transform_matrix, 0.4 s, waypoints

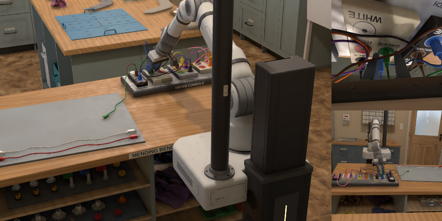R 841 39 78, 52 20 -83, -36 93 0, 26. Base. Camera -1238 728 937, 85 -30 -44, -35 -94 -2
matrix: -0.773 -0.359 0.524 0.841 -0.295 0.933 0.204 0.039 -0.562 0.003 -0.827 0.078; gripper: 0.026
base: 0.000 0.000 0.000

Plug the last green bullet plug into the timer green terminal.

matrix: -0.849 -0.283 0.447 0.805 -0.247 0.959 0.140 0.046 -0.468 0.008 -0.884 0.147
